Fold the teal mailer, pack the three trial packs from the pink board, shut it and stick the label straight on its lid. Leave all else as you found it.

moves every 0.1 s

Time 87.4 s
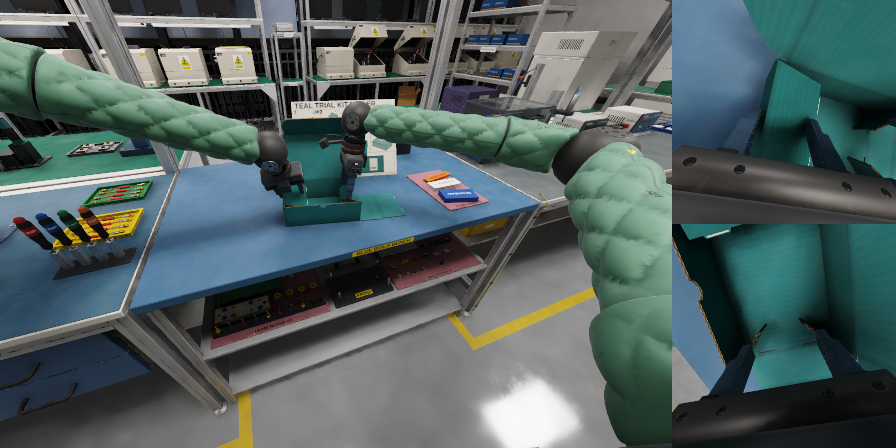C538 R508596417488599499486500599077e625544357 L464598414505583555598485513048e365497322 E492538

L495516501506499509500e508515514
L495515501506500507485
L492512501504500506500e503513509
R498505498 L492512500502500505490e500518509
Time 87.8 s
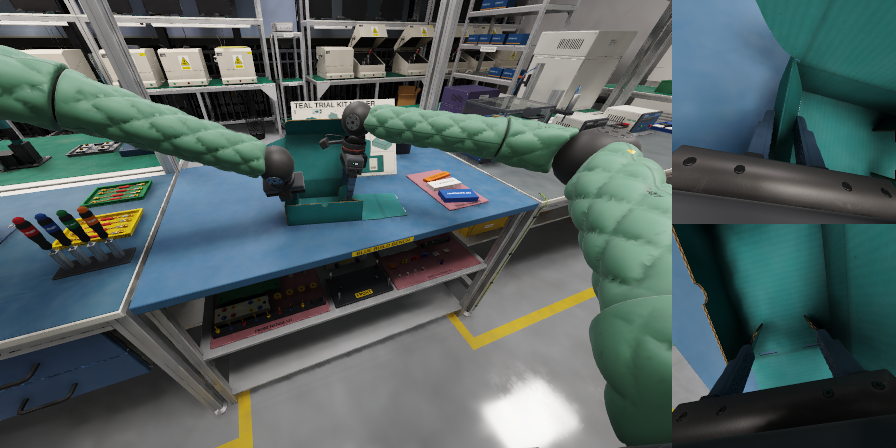C538 R508596417488599499486500599077e625544357 L462602415496579561599495513021e367499325 E492538

L489514500501500505500e496521508
L488516500500500505500e496521508
L489513500
hold
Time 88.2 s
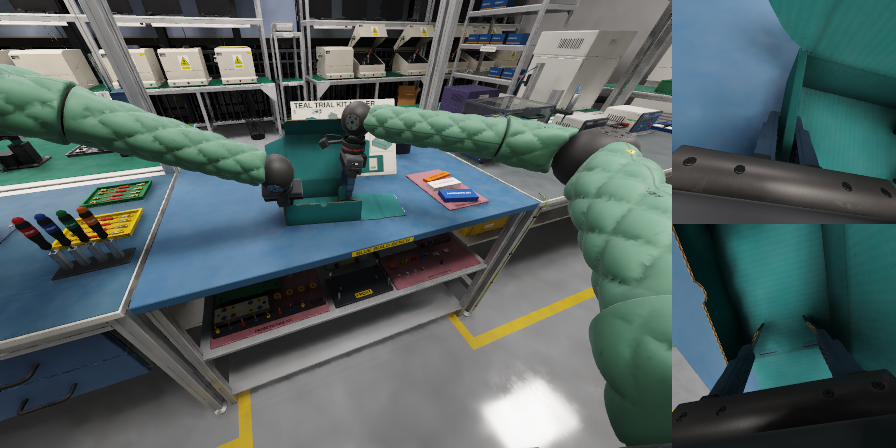C538 R507596416488599498486500599077e625544357 L459606415493579561599499512015e365505326 E492538

L495500500499499501493
hold
hold
hold
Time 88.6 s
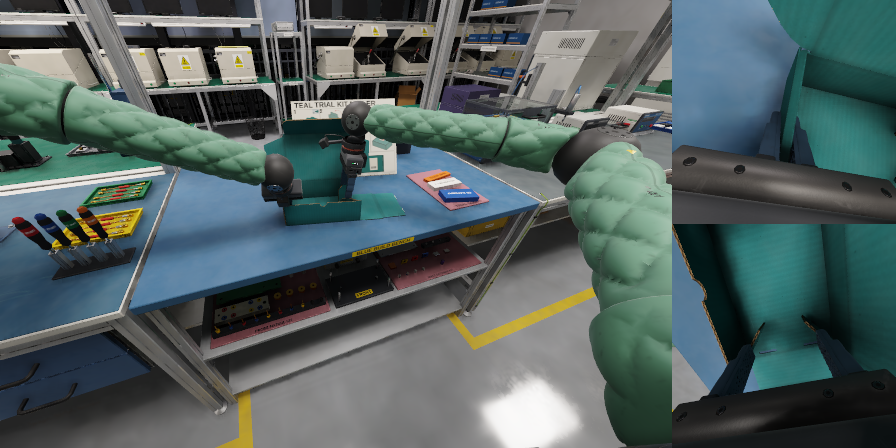C538 R507596416488599498487500599077e625544357 L459607414493579561599500512010e365505326 E492538

L497502499
L497507499
L497512499
L497518499
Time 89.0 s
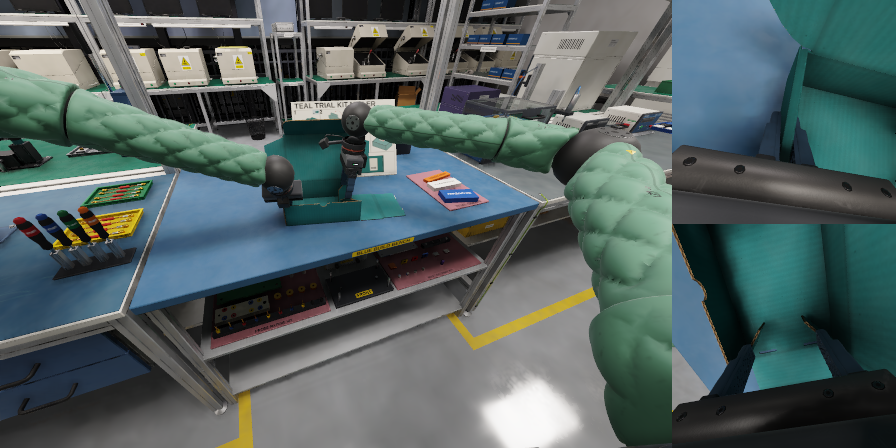C538 R508597417488599499487500599077e625544358 L459607415492579561599500513010e365506327 E492538

L497521499
L497523500
L497523500
hold
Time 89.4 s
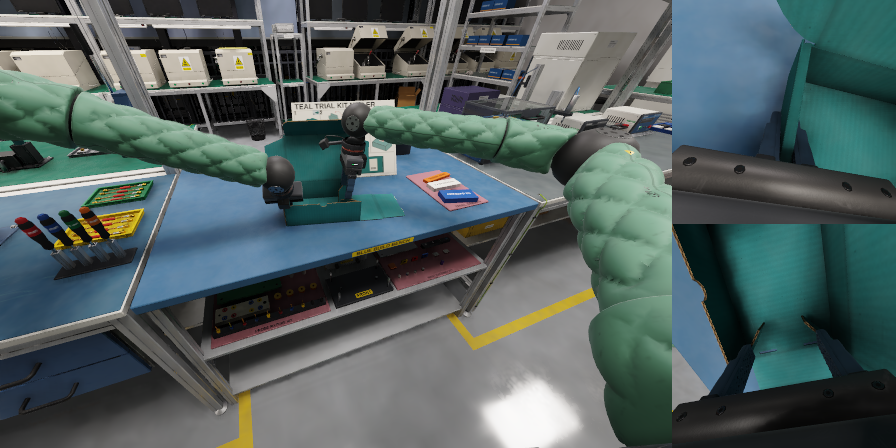C538 R508597417488599499487499599077e625545358 L459609415493581558599500513010e365507328 E492538

L497516501e503511507
L497508502e502507504
L497504502e500507503
L497503502e500508504
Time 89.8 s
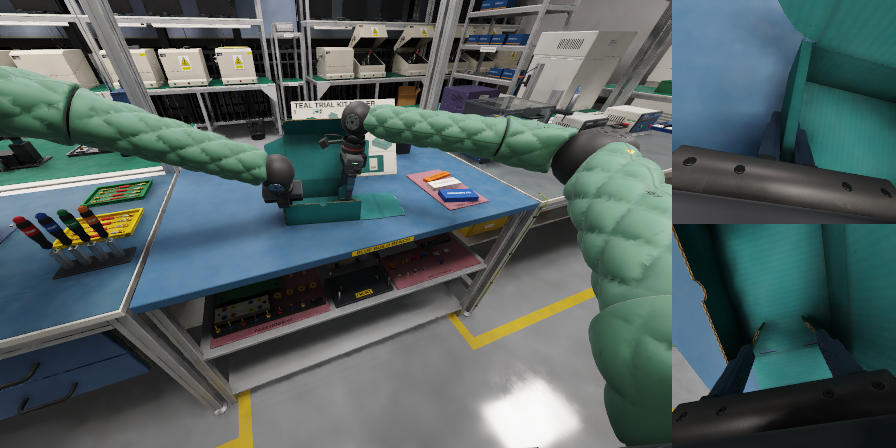C538 R507596417488599498487500599077e625544358 L459609414493582557599500513009e365506327 E492538

Le502507505
hold
hold
L497501502505500501505
L497498502
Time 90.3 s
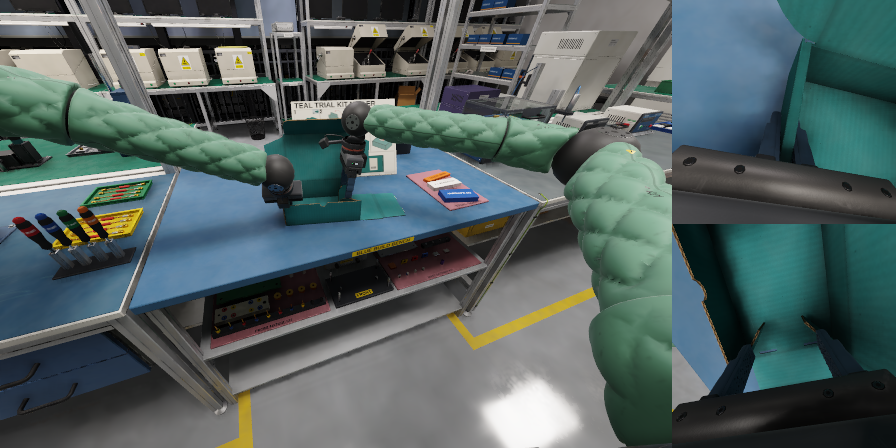C538 R508596417488599498487500599077e625544357 L459609414493582557599500513009e365506327 E492538

L497495502
L497493502
hold
hold
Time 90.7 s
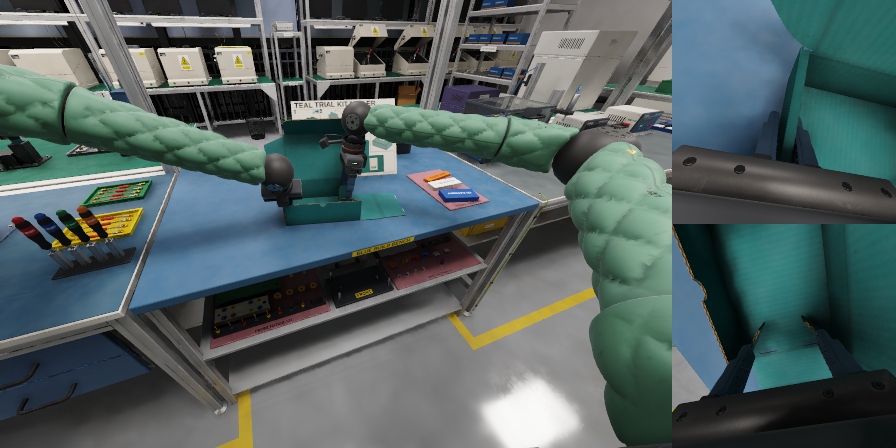C538 R508596416488599498487500599077e625544357 L459607415492580560599500513014e365505326 E492538

hold
hold
hold
L499499499501500500494
hold
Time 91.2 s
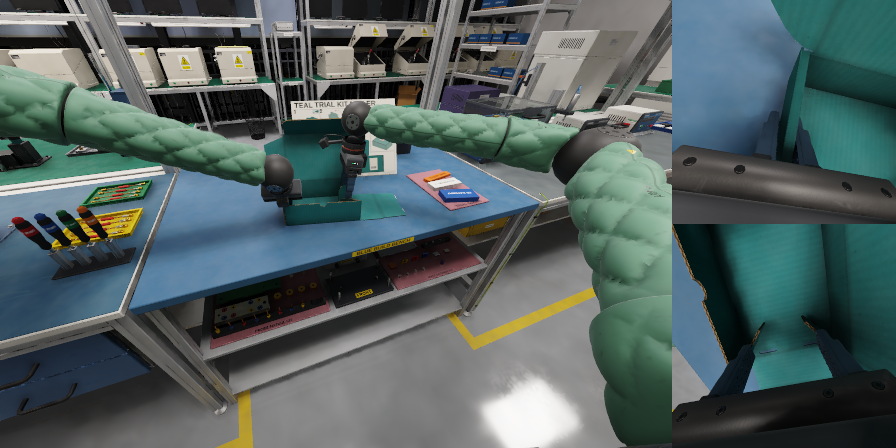C538 R508596416488599498487500599077e625544357 L459607414492579561599500513011e365505326 E492538

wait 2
L498500500
L498504500
L498509500500499500496
L498514500500499500497
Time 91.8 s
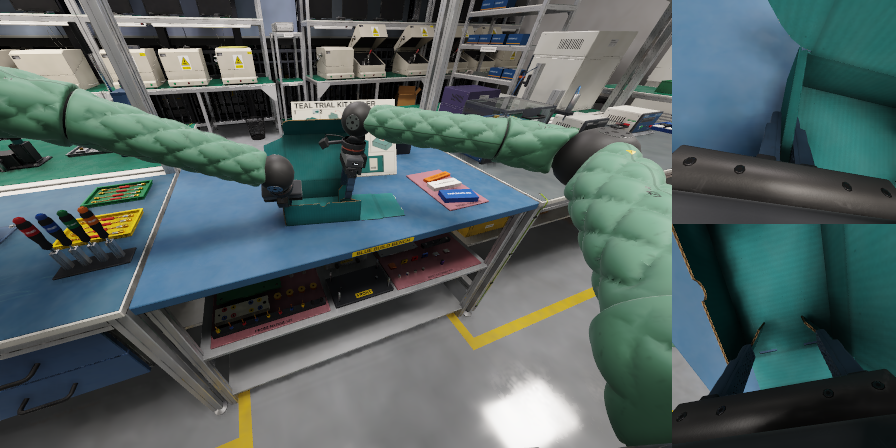C538 R507596417487599499487500599077e625544357 L459607415492579561599500513009e365506327 E492538

L498519500e505513509
L498524500
L498528500
L498527500500500500508
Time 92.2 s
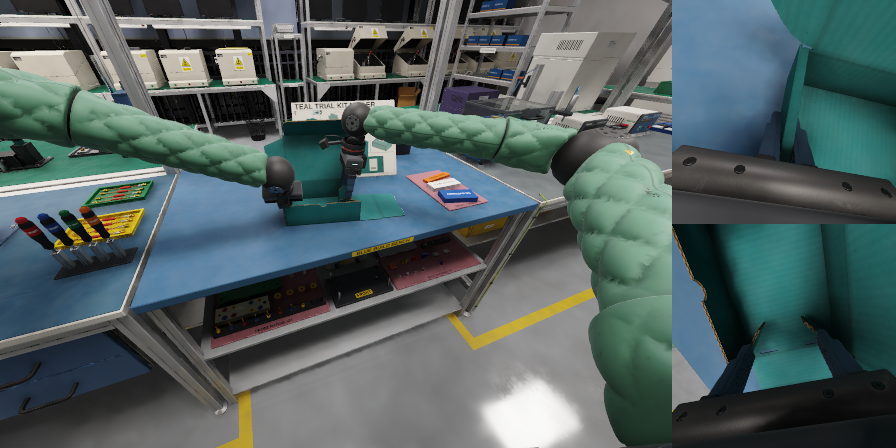C538 R507596417488599499487500599077e625545359 L459608416492579560599500513009e365506328 E492538

L498524500
L497512502
L497504503
L498502503
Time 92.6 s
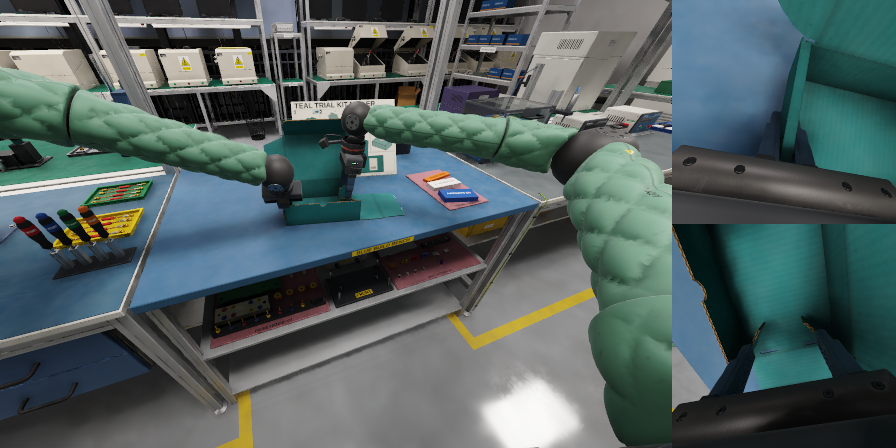C538 R507596417488599498487500599077e625544358 L459609415493581558599500512010e365506327 E492538

hold
hold
R501496499
R504488499500502500463
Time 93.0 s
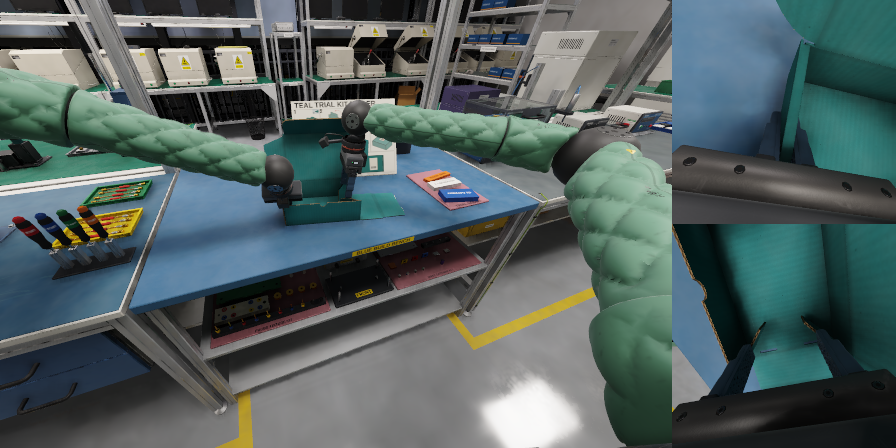C538 R508596417488599498487500599077e625544358 L459608414493581558599500512010e365506327 E492538

R518482502499511500500 L498504501
R534481504498522499500 Le504505506
R542489505497528499500
R541497504497530499500
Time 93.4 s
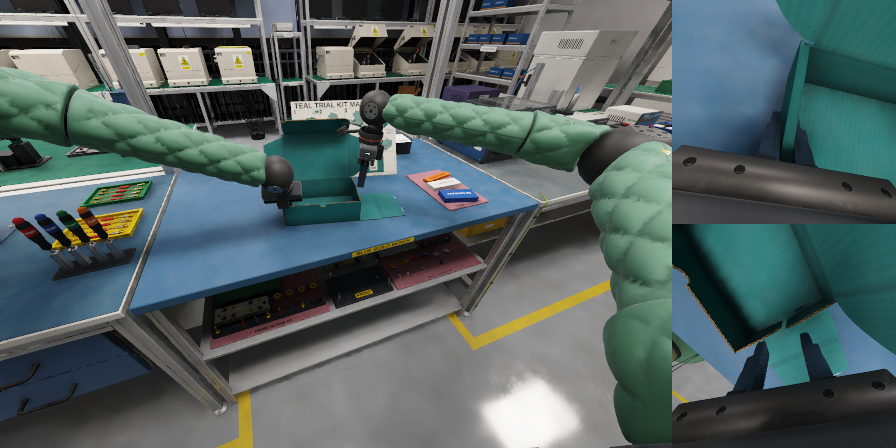C538 R522590418488599499519504598040e633542352 L459609414493581559599500513010e365506327 E492538

R539502505496530498500e519502487
R537504505496530498500e516499488
R533507504497531498500
R530511503497531498500
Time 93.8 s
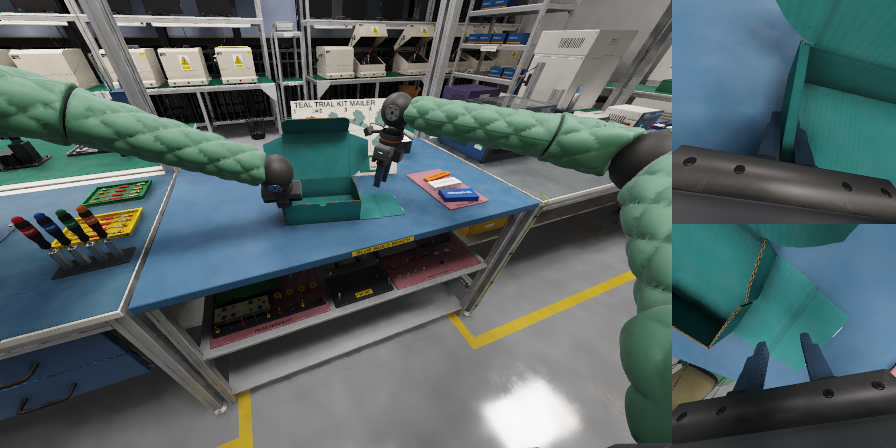C538 R537593420490599499561507579040e642541345 L459608414493581558599500513010e365506326 E492538

R526514503497530499500
R521519502497530499500
R519522502498531498500e507507495
R516524501498530498500e504505497
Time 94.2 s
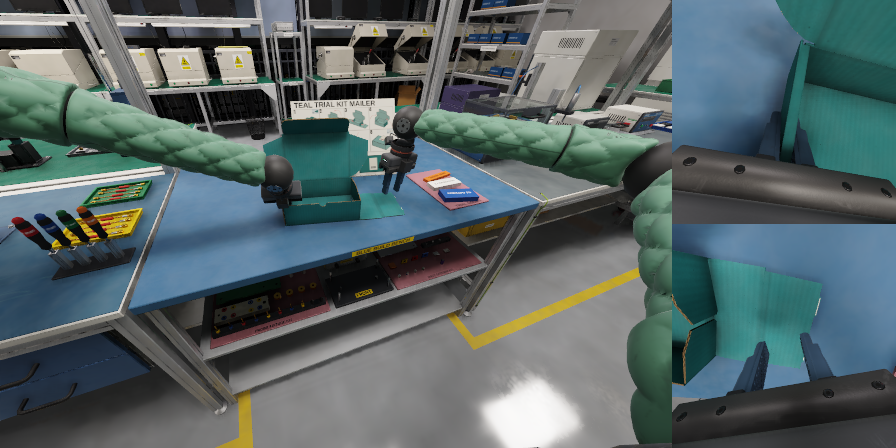C538 R546602422491600499589508545040e647545341 L459609414492581558599500513010e364506326 E492538

R515523501498530498500
R515523501497528499500
R509513501498518499500
hold
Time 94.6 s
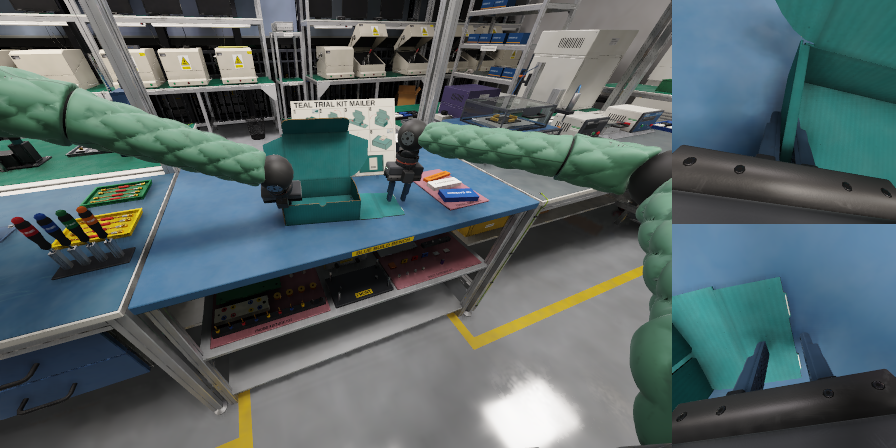C538 R551609422492600498599508513040e650547339 L458608414492581558599500513010e364506326 E492538

hold
hold
hold
R500507500501500500500
R500514501
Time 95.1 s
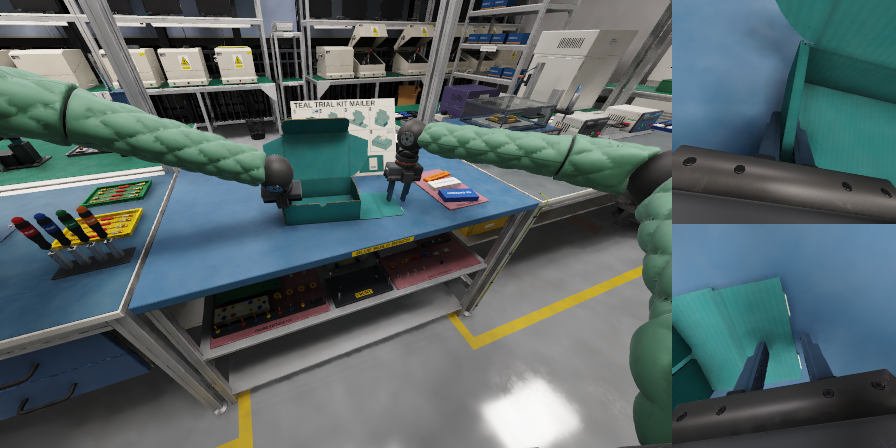C538 R551610422492600499599508513040e650547339 L459608414492581558599500513010e364506326 E492538

R499511500
R497503500500499501500
R491503499
R486502498
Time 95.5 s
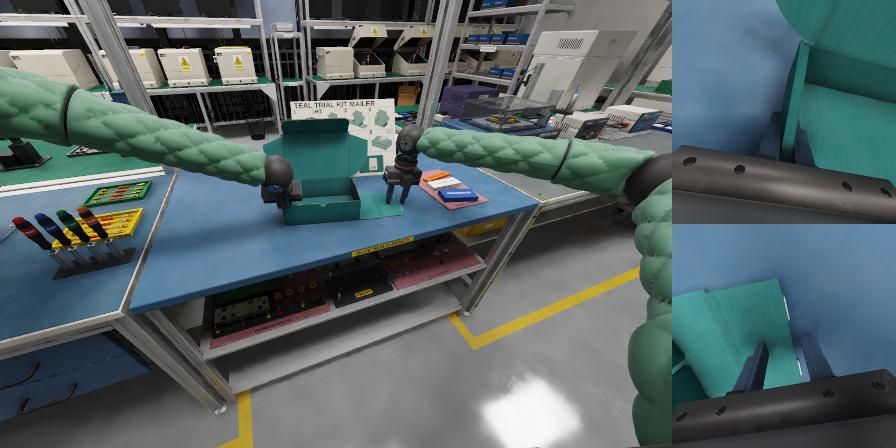C538 R551613423493600499599507513041e649549340 L458608415492581559599500513010e364506327 E492538

R486500498
R490496498
R494489499500500503500e498499502
R493482498500500505500e500496500
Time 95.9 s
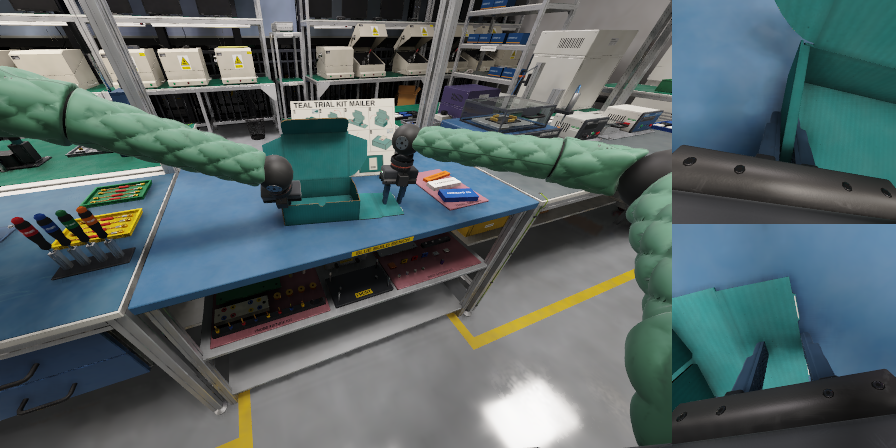C538 R548612422493600499599507513041e648549341 L458609414492581558599501513010e364506326 E492538

R490476497500499507500
R486473496499499510500
R480472496499500511500
R474474495498500511500
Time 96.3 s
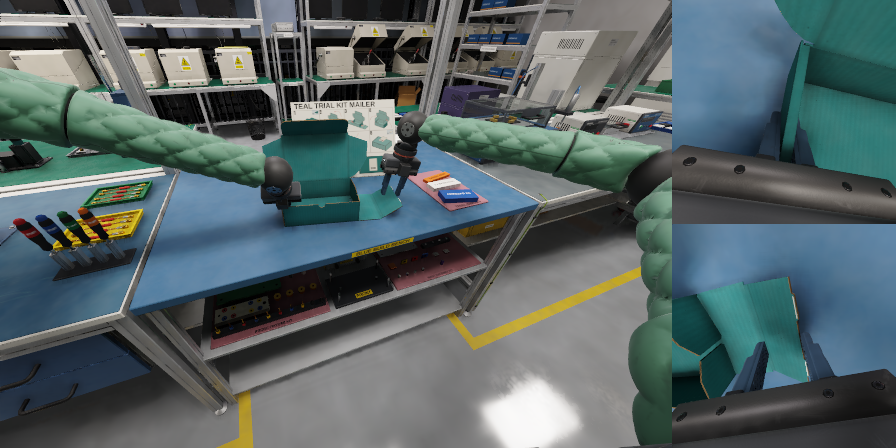C538 R545602422482598498598518513042e649547340 L458609414492581559599500513010e364506327 E492538

R465478494498499511500
R465484494499499511500e491503508
R493490498502501506500
R528492503505502501516
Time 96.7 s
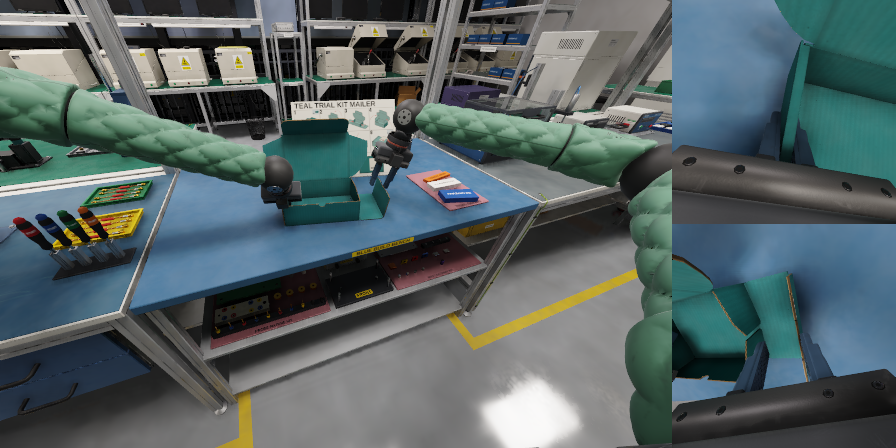C538 R534594421471596497595529513040e648546341 L458609414492581559599500513010e365506327 E492538

R553494509507502498500
R560500513508502497500e525502475
R553513513507501497500e520505479
R541523510505501498500e515509484
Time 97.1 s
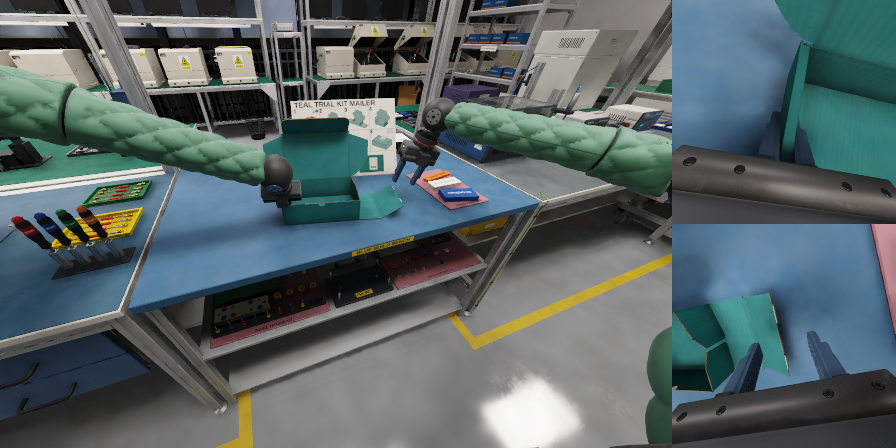C538 R558594426475596509596524513056e659546330 L458608414492581559599500512010e364505326 E492538

R522530506504501498500
R506530504503501498500
R491523501502500500500
R484514498501500503500
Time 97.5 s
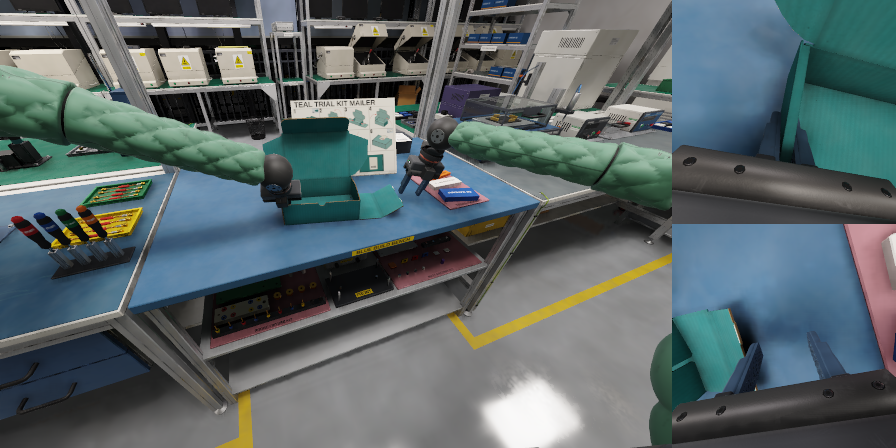C538 R563607428476596513597522513056e661550328 L458608414492581559599500512010e364505326 E492538

R480499497500500508500
R478489496500501511500
R472488495500501515500
R467493494500501518500e498511502
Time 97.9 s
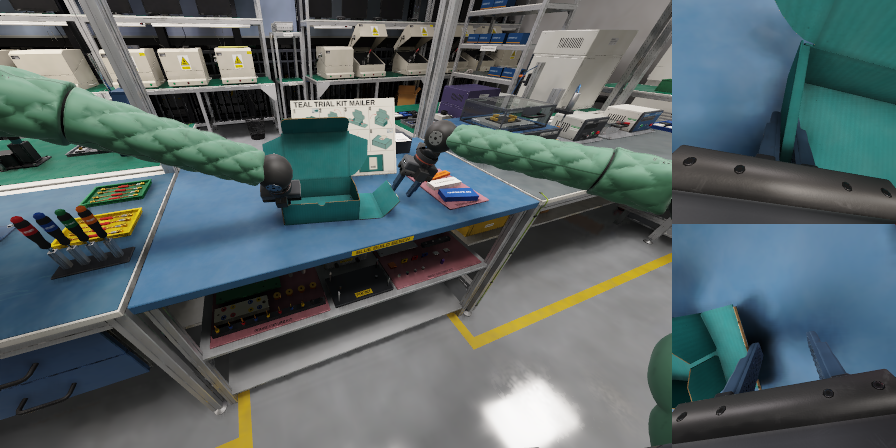C538 R554605427462592513592536513056e661553328 L458608414492581559599500512010e364505326 E492538

R467495495499501521500
R470492496499501523500
R470489495500502523500
R469485494501503521500
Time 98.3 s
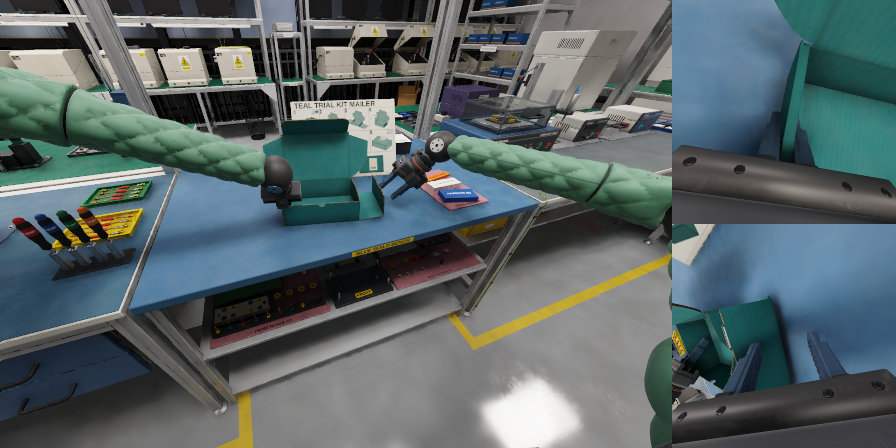C538 R541603425436575513577563510056e663560326 L458609414492581559599500512010e364506326 E492538

R465485493502503517500e496511504
R463486494502503510500
R462486494504503500500
R464487494506504491500
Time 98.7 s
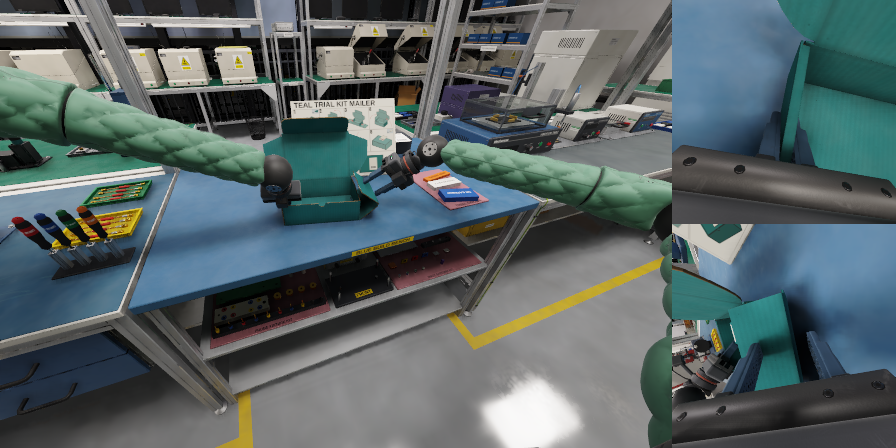C538 R526597423426565519567573509056e660560328 L458608414493581559599500512010e364506326 E492538

R468490494508504483500
R473492495509505478500
R477494495509504477500e469469529
R478496496510504477500
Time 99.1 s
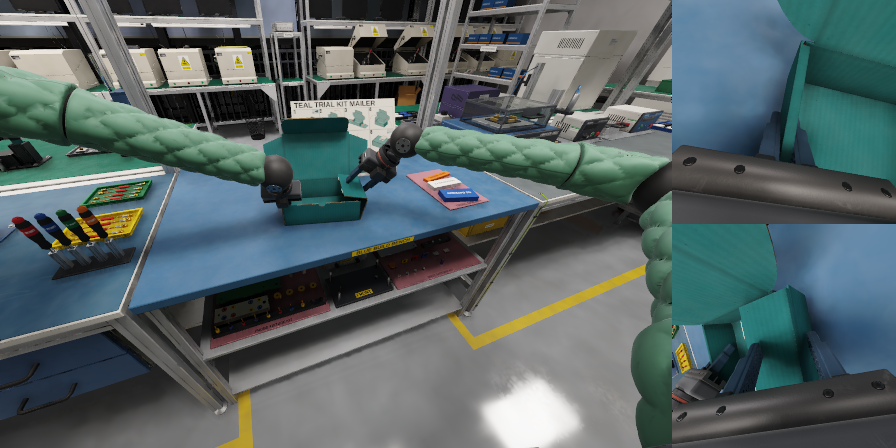C538 R515594421448579532585551512056e651549338 L458608414492581559599500512010e364506326 E492538

R483499497510504479500
R488501497509503483500
R495501498506502490500
R498500499502500496500
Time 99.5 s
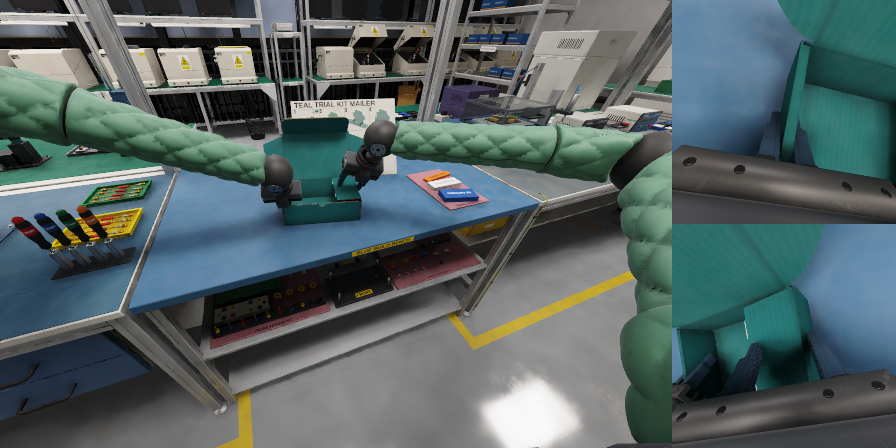C538 R510594420468584543595529513057e643542345 L459608414492581559599500512010e365506326 E492538

R498499499
R498499499
R498500498500500499500
R499503498503502496500
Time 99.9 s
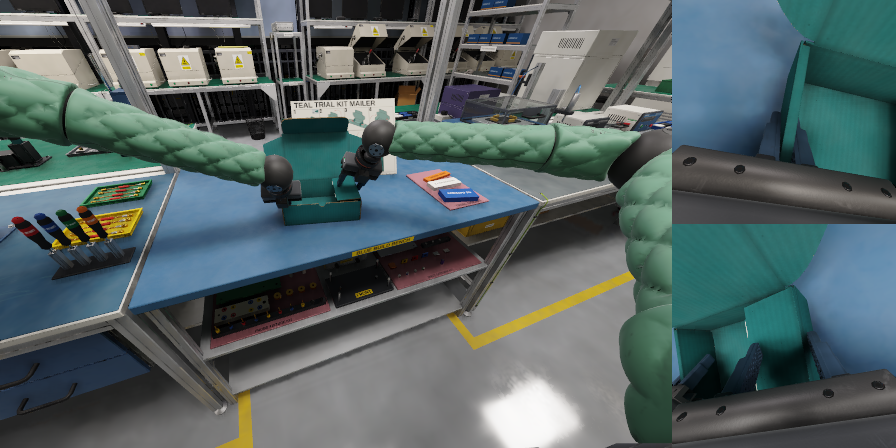C538 R510594420470585544595527513057e642541346 L458608414492581559599500512010e364506326 E492538

R500507497507503492492
R501512498508502491500
R503514500508501491481
R503516502507501493500
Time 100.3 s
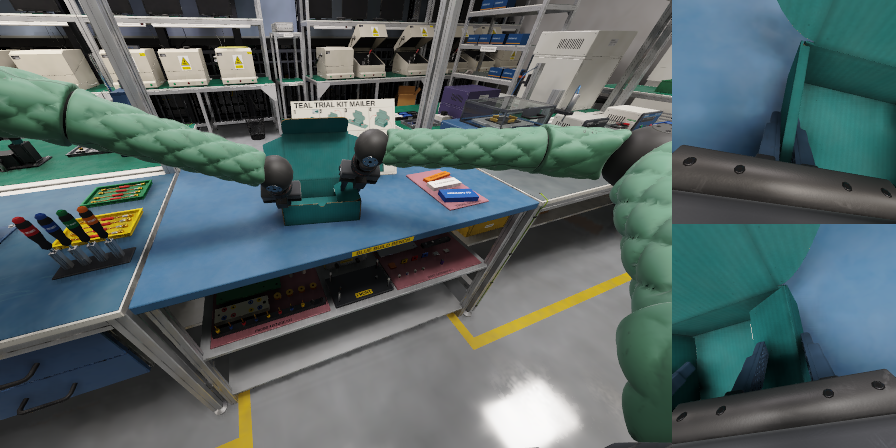C538 R512598421482582554598513512038e639540348 L458608415492580559599501513010e364506327 E492538

R502517502506501494490e491505507
R505516503505500495490e495503504 L501505501
R505514502504500496490e497505503
R507512503502500496490
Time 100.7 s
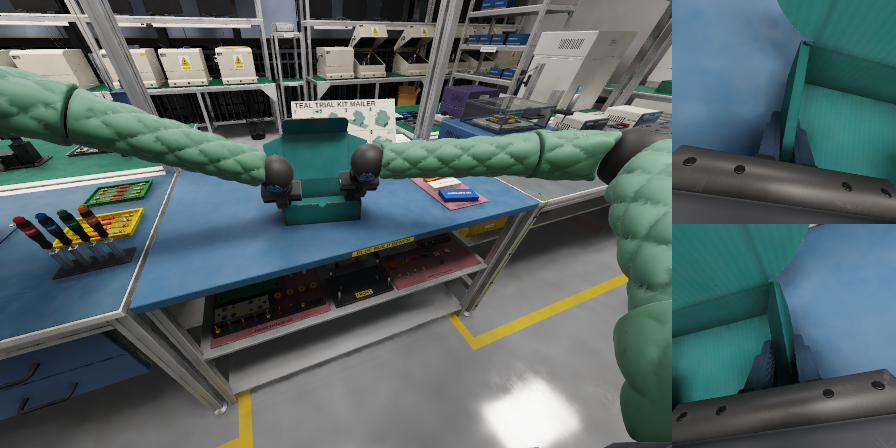C538 R514603422489578561599504512022e638541349 L458608415492581559599501513010e365506327 E492538

R508513503500500496493
R507511502
R504507501499500499493
R503502501
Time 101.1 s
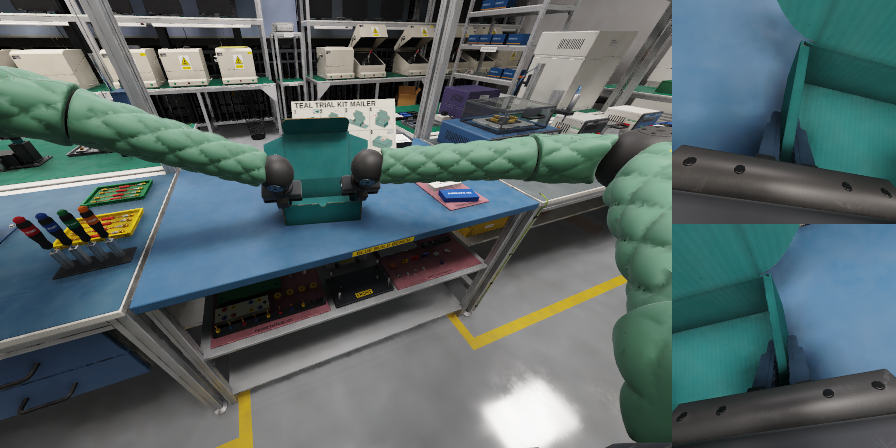C538 R515606422491578562599501513011e638542349 L459608415492580559599500513010e365506327 E492538

R502502500
R502506500
R502512500
R502517500
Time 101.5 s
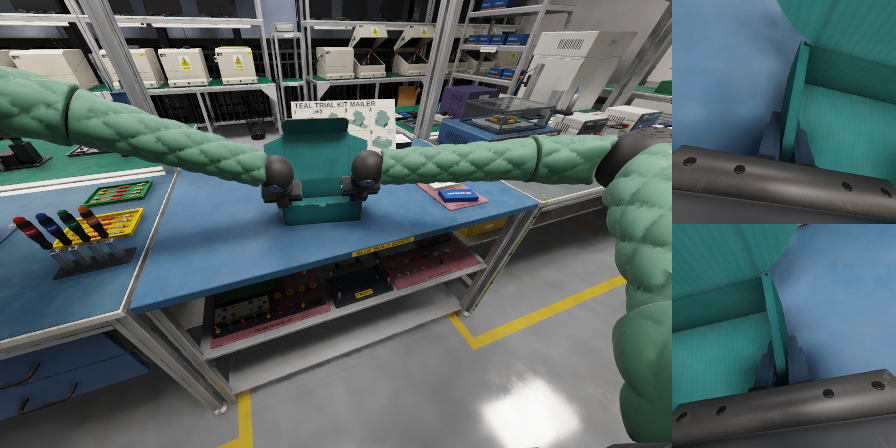C538 R515606422491578562599501513010e638542349 L459608415492580559599500513010e365506327 E492538

R502520500
R502523501
R501524501
R501524502
